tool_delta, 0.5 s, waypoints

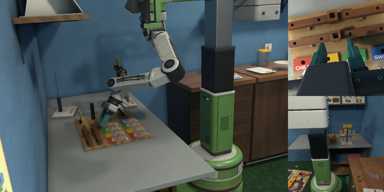R -269 578 1443, -55 81 -20, -34 0 94, 42. Base. Camera 1459, -2 29 96, 100 6 0

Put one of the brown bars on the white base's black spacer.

R499499540500500501496 B500500500
